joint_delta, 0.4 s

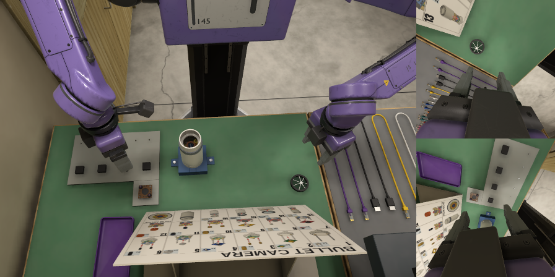R joints 162 20 6 117 -12 -58 100, 444 -270 186, 0 0 -100, -92 -40 0, 80. L joints 98 58 80 118 -56 -102 23, 441 200 123, 0 0 -100, -93 -36 0, 56. Torso joints 765. Base. Camera 746 -87 796, -46 3 -89, 6 100 0

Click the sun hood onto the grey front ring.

done
